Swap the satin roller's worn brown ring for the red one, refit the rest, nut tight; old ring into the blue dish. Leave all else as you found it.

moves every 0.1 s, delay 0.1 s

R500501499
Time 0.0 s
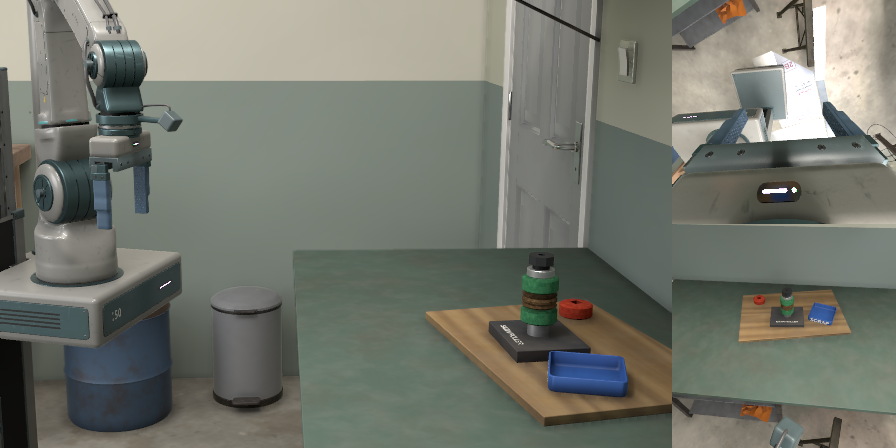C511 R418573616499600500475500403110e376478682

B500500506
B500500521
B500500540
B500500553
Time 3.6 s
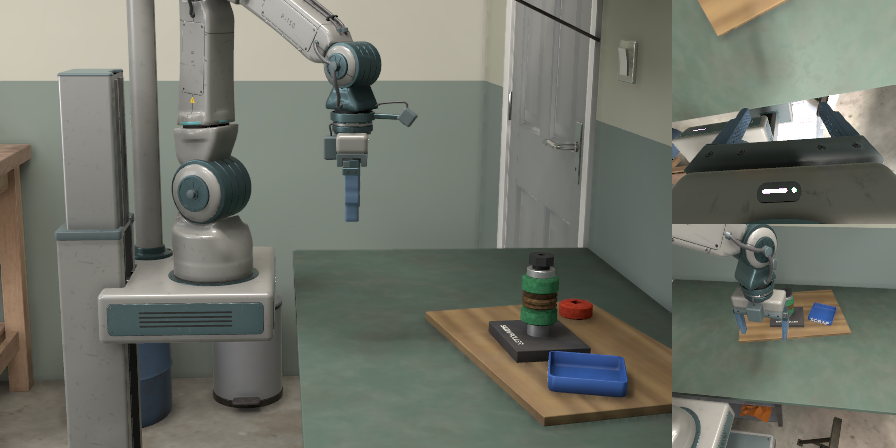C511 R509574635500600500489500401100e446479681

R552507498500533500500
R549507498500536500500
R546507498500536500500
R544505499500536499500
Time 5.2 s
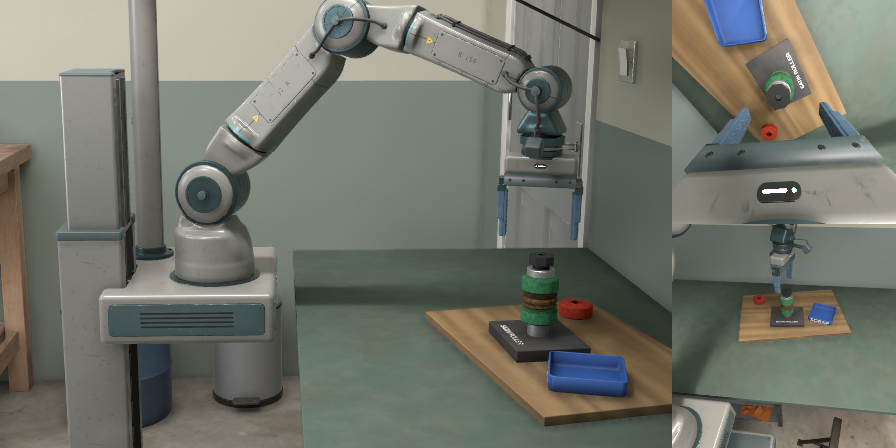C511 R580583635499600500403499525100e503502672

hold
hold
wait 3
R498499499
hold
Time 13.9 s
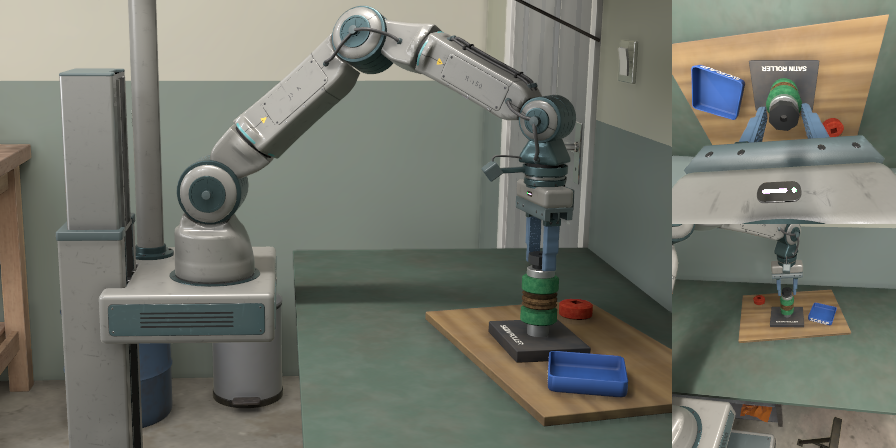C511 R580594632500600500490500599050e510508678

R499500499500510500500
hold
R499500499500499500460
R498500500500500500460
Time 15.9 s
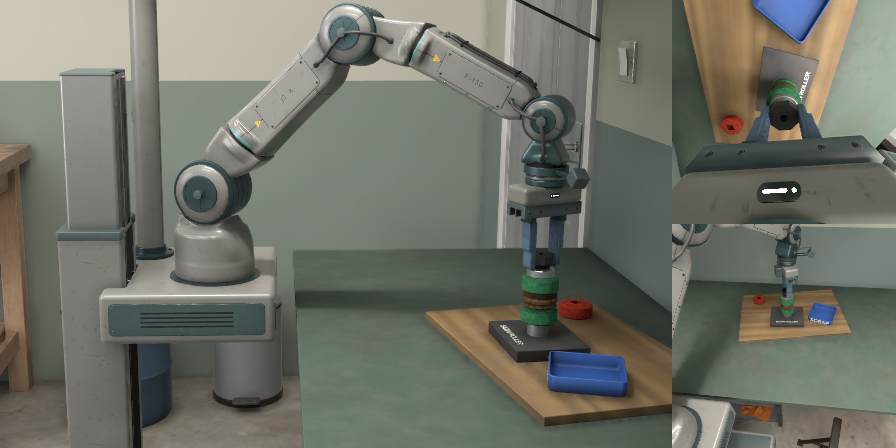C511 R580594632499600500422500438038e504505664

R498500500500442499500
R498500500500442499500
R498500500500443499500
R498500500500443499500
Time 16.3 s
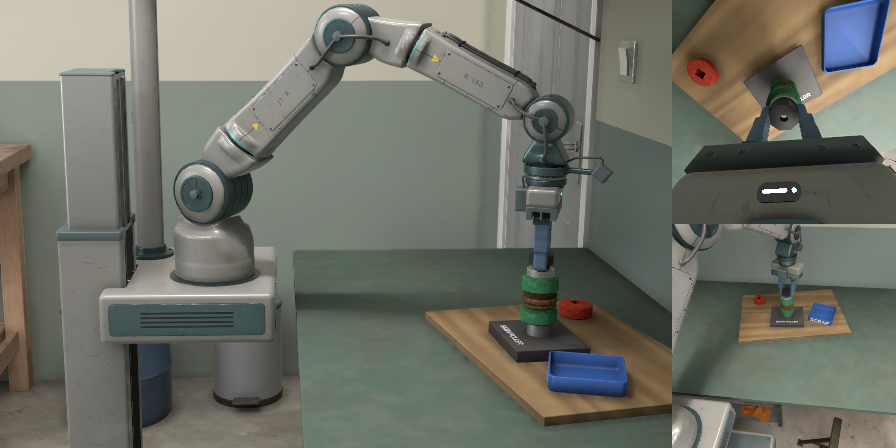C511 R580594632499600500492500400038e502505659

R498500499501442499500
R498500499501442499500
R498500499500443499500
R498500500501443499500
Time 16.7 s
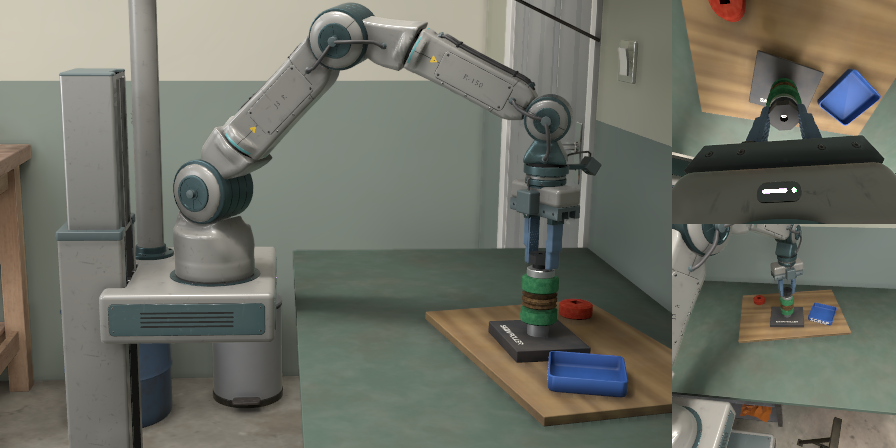C511 R580594632500600500568500426038e500505653

R498500500501442499500
R498500500501442499500
R498500499501443499500
R498500499501443499500
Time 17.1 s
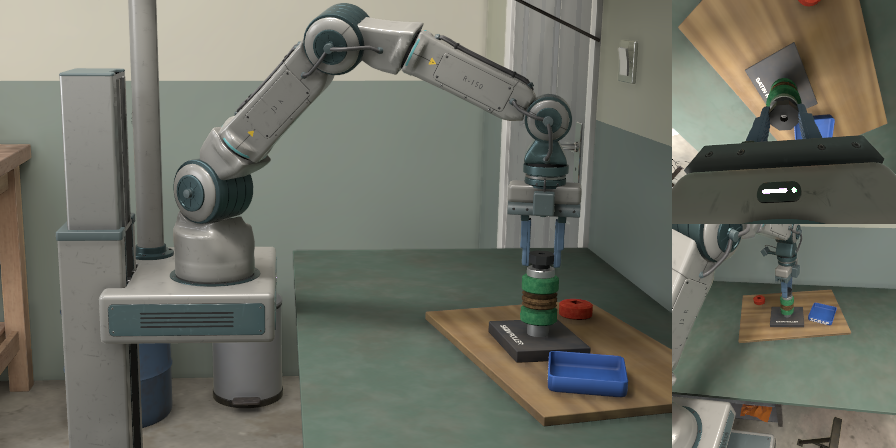C511 R580593632500600500600500499038e498506648

R498500499501443500500e496508482
R498500500501449500500
R498500500501458499500
R498500500501474500500
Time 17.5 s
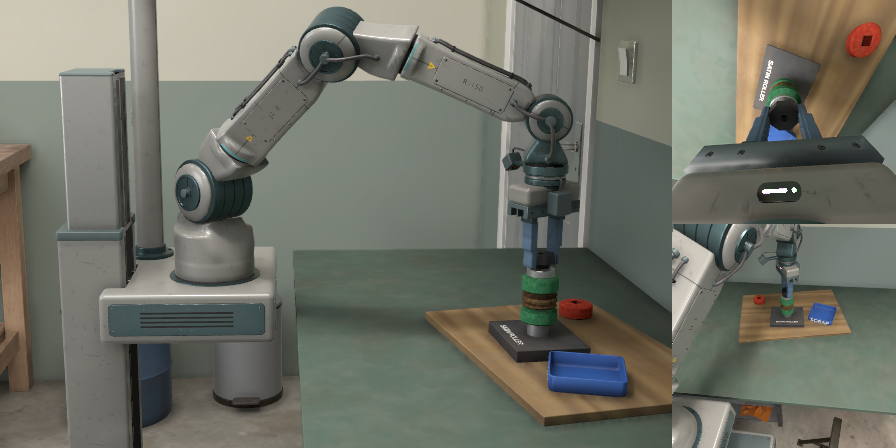C511 R580593632500600500576500565038e496508642

hold
hold
hold
R498500499501500500512
hold
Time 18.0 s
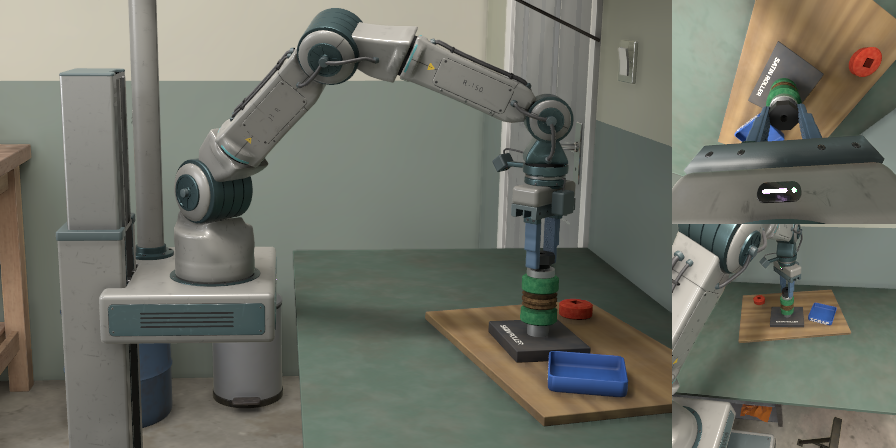C511 R580593632500600500569500572038e496509641

hold
R499501501
R499501501500509500500
R499500500500525500500
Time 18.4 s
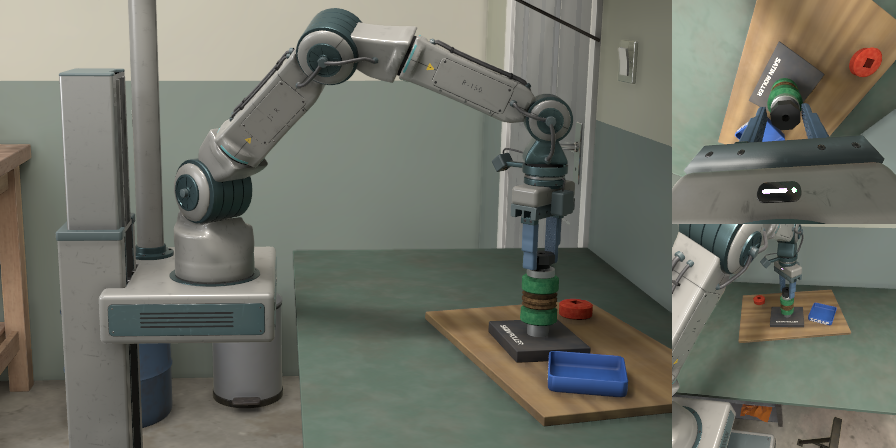C511 R580594632500600500570500571050e496508641

R499500500500540500500
R499500500500550500500
R499500500500556500500
R499499499500558500500
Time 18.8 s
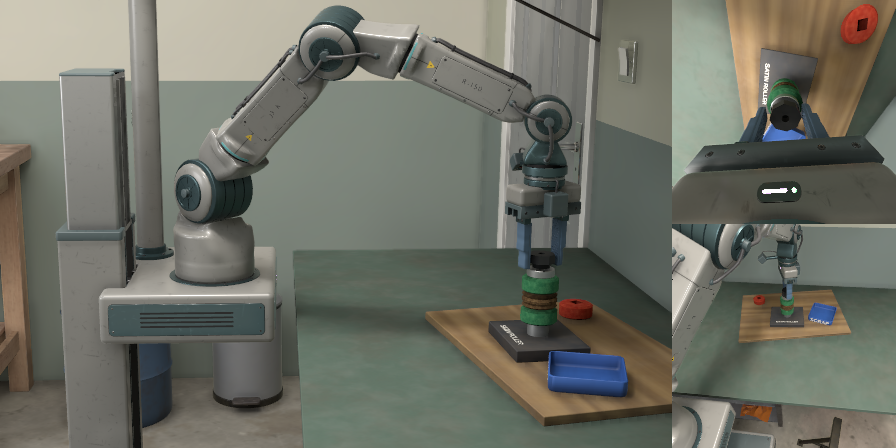C511 R580594632500600500598500520050e497506647

R499500500500557500500
R499500500500557500500
R499500500501557500500
R499500499501558500500
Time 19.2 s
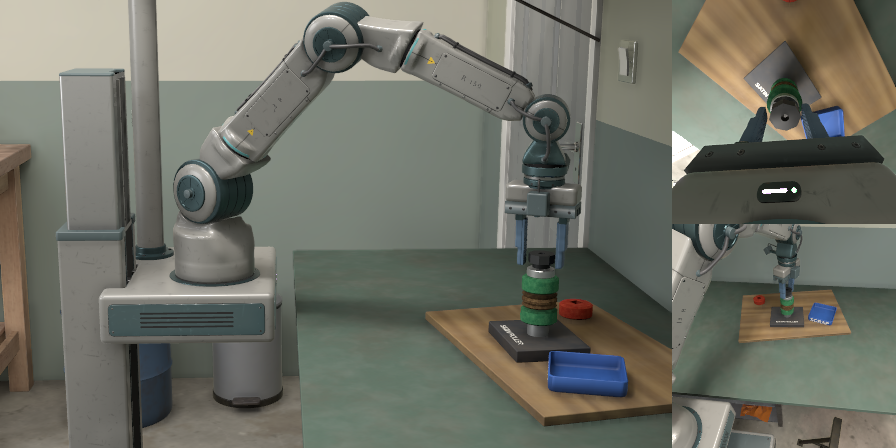C511 R580594632500600500582500442050e499505653

R499500499500558501500
R499500500500557501500
R500500500500557500500
R499499499500557500500
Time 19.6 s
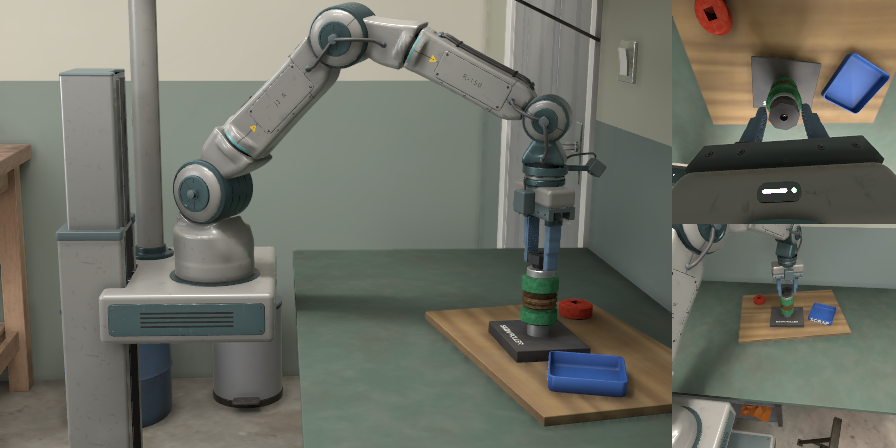C511 R580594632500600500514500401050e501504658

R499499500500558500500e505501510
R499500500500558500500
R499500499500557500500
R499500500501557500500
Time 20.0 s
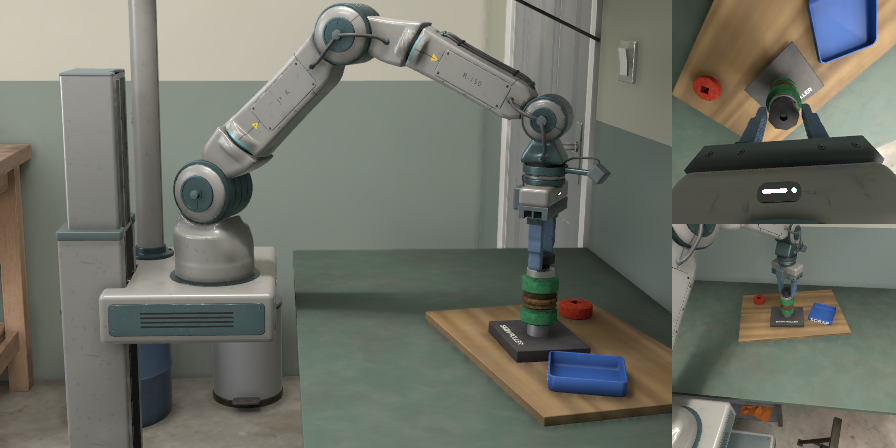C511 R580593632500600500437500423050e503504663

R499500500500557500500
R499500499500558500500
R499500500500558500500
R499500500500557500500
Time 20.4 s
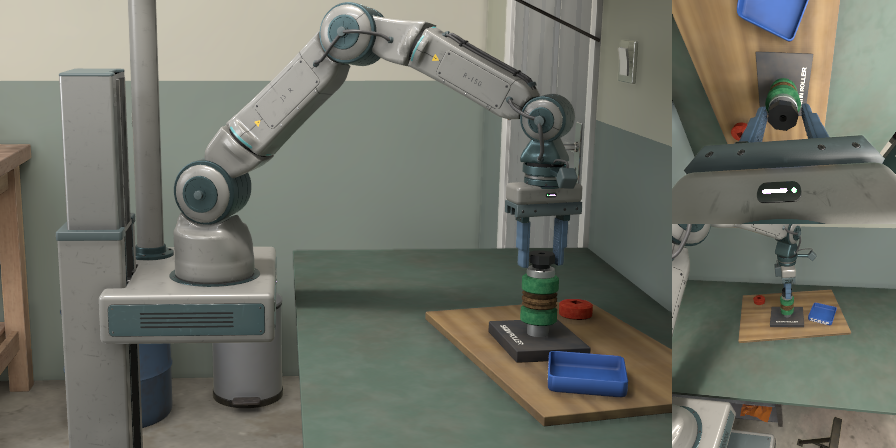C511 R580593632500600500400500493050e506505669

R499500499500557500500
R499500499500557500500
R499500499500557500500
R499500500500557500500
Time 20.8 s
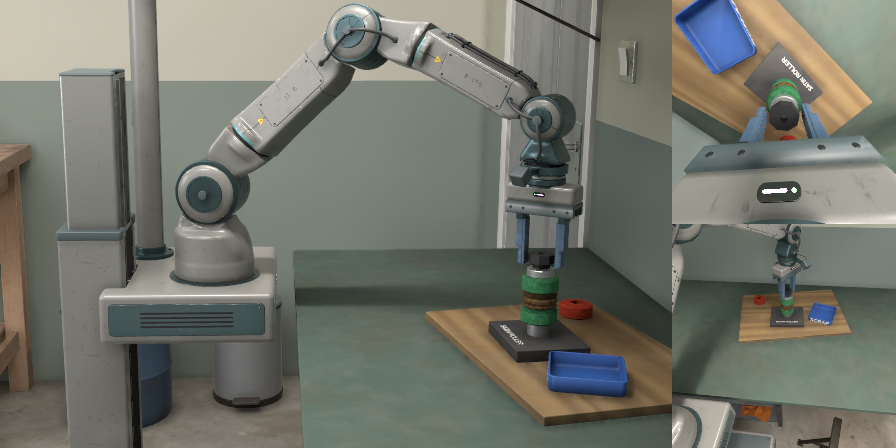C511 R580593632500600500427500568050e508506674

R499500500500554499500
R499501500500548499500
R499500499500535500500
R499500499500517500500
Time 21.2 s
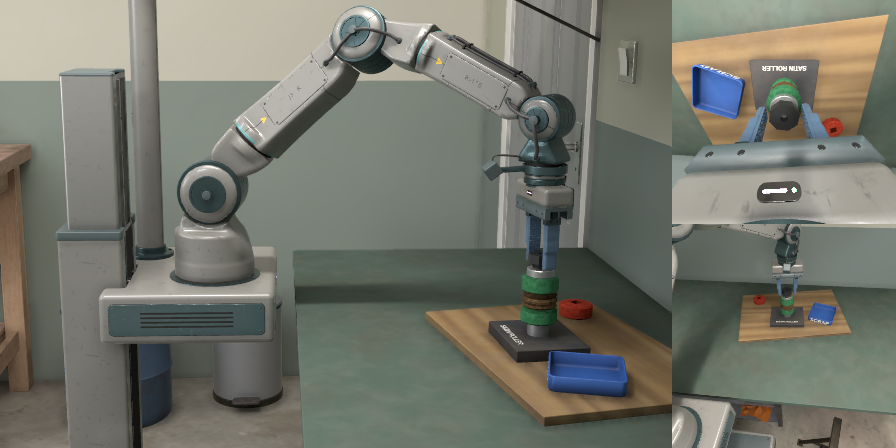C511 R580594632500600500490500600050e510508679

hold
R498500500500500500500
R499500500500500500460
R499500500500500500460
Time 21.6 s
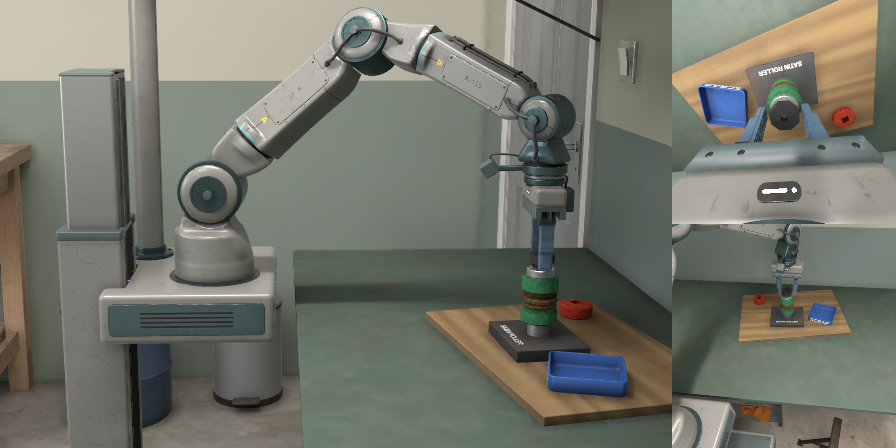C511 R580593632500600500499500600050e511508679

R499500499500500500460
R499500499500500500490
R499500499500491500490
R499500499500475500490
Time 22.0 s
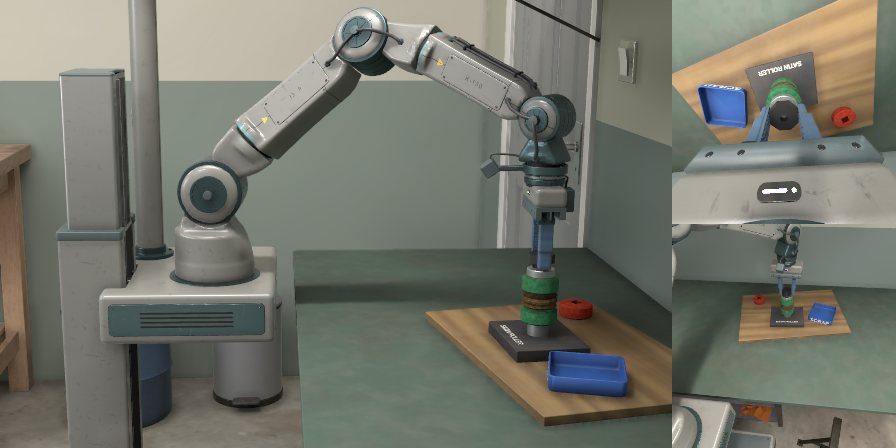C511 R580594632500600500498500600038e510508679

R499500499500460500500
R499500499500450500500
R499500499500445500500
R499500499500443500500
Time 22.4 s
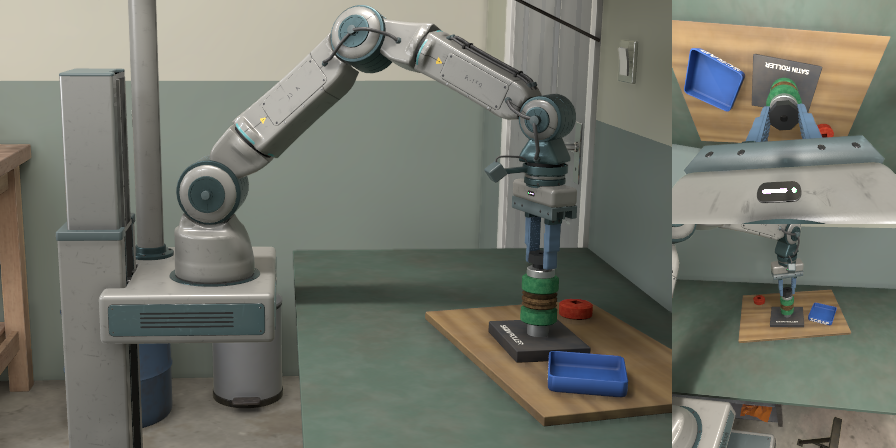C511 R580593632500600500443500582038e508506674

R498500500500442500500
R498500500499442500500
R498500500499442500500
R498500500499443500500
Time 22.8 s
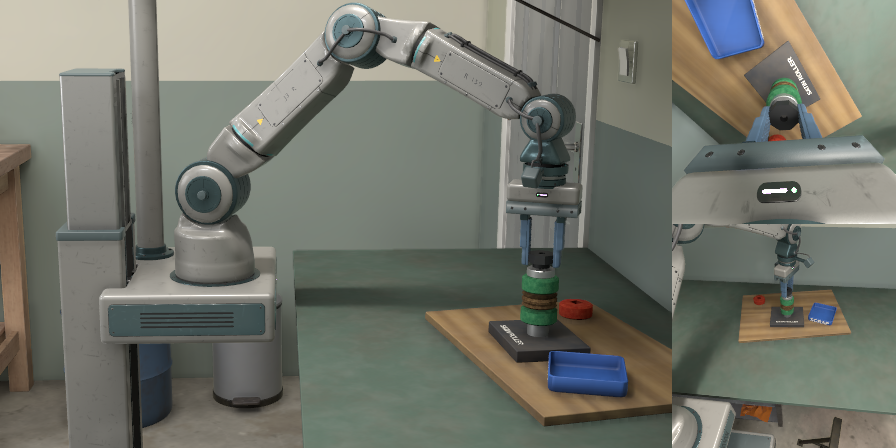C511 R580593632500600501401500514038e506505669

R498500500499443500500
R498500500500442499500
R498500500500442499500
R498500500500443499500
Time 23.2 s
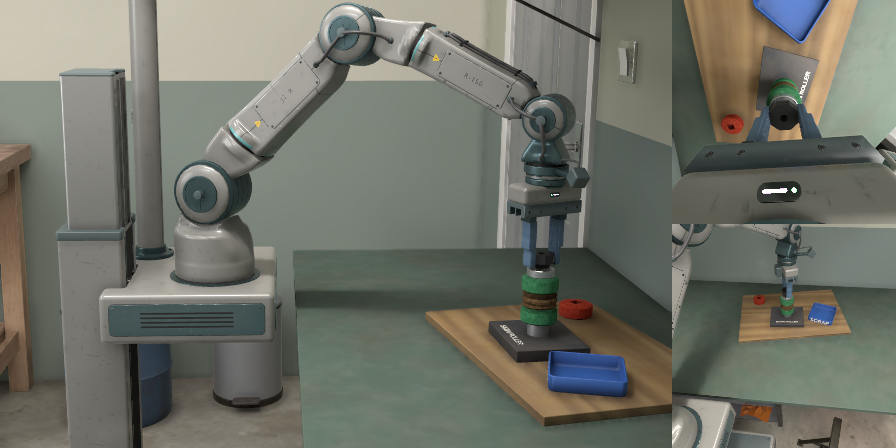C511 R580593632499600501422500437038e504505663

R498500500500443499500
R498500500500442499500
R498500500500442499500
R498500500500443499500
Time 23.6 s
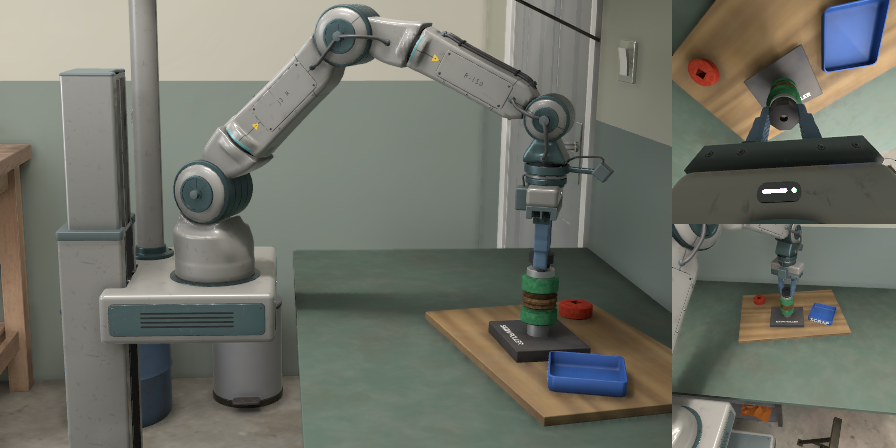C511 R580593632499600500493500400038e502505658

R498500500500443499500
R498500500501442499500
R498500500501442499500e494504482
R498501499501442499500
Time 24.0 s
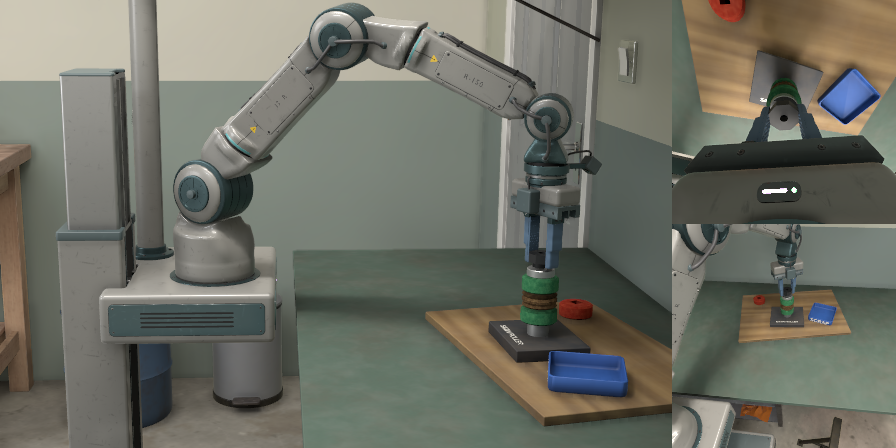C511 R580593632499600500568500426038e499505653

R498501499501443499500
R498501499501443499500
R498501500501443499500
R498501500501442499500
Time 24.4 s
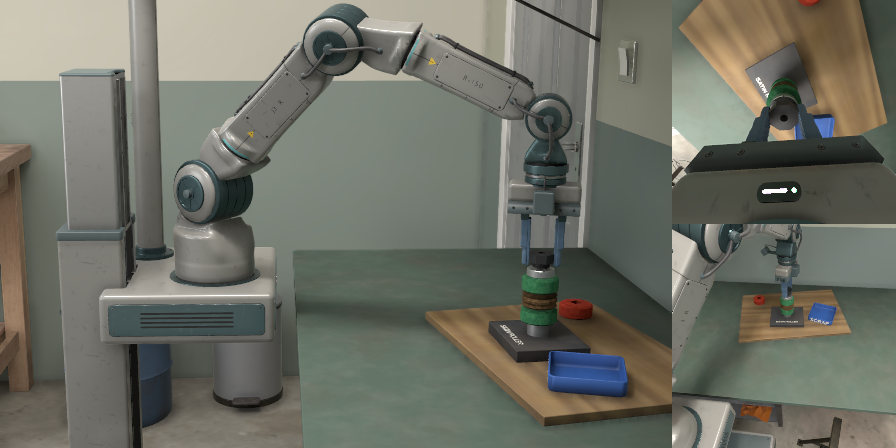C511 R580593632500600499600500499038e497507647

R498501500501446500500
R498501500501452500500
R498501499501465500500
R498501499501483500500
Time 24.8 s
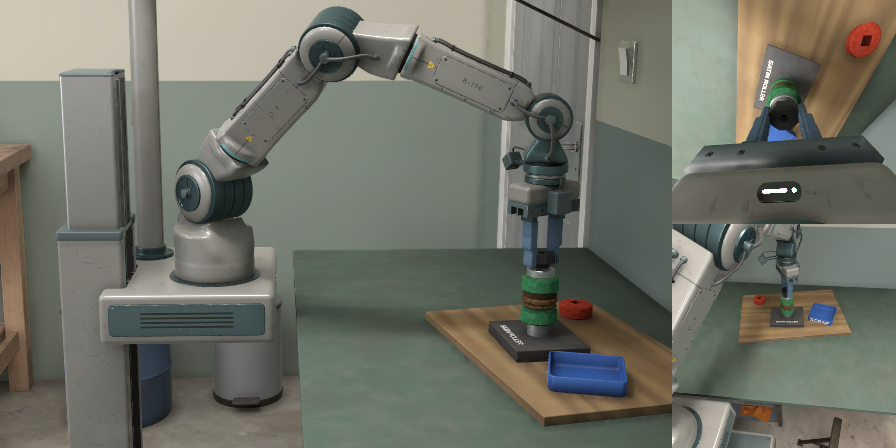C511 R580593632500600499575500566038e496508642

hold
R498501500501500500500
hold
R498501500501501500512
hold
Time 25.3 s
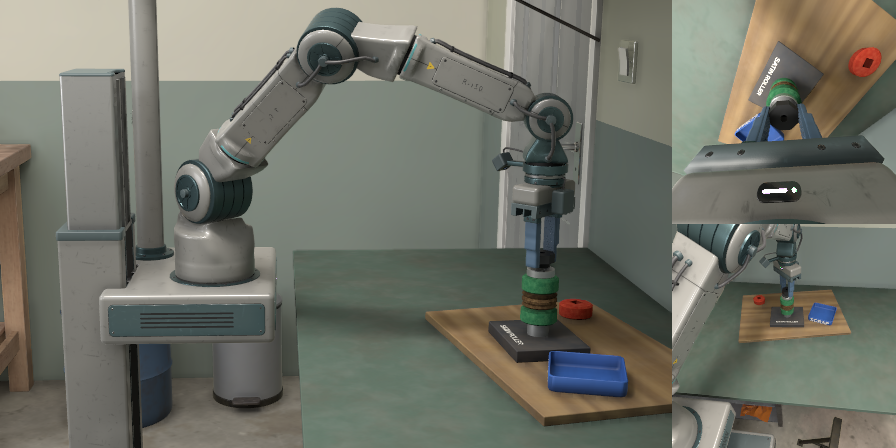C511 R580593632500600499569500572038e496508642

hold
hold
hold
hold
hold
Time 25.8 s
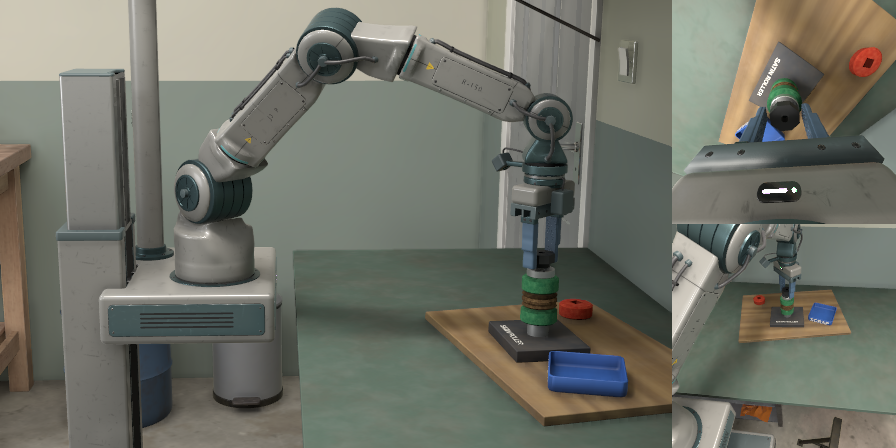C511 R580593632500600500570500572050e495508642

hold
R499500500500509500500
R499500499500524500500
R499499500500540500500
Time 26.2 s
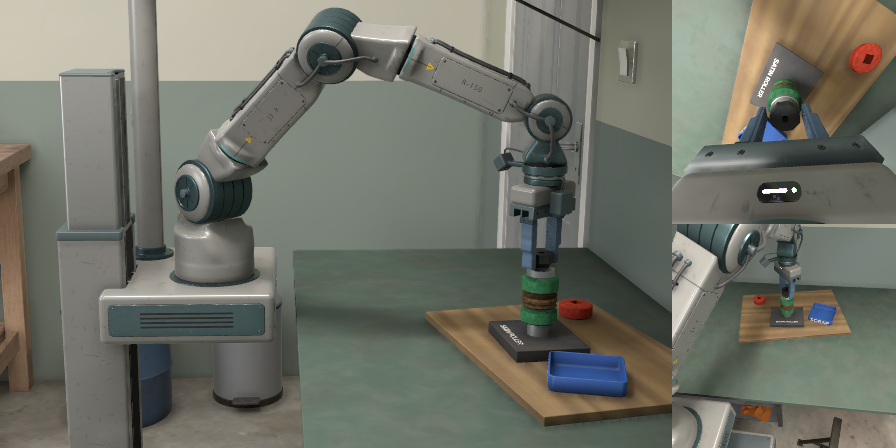C511 R580593632500600500580500561050e496508643

R499499500500550500500
R499499500500555500500
R500500499500557500500
R500500499501558500500
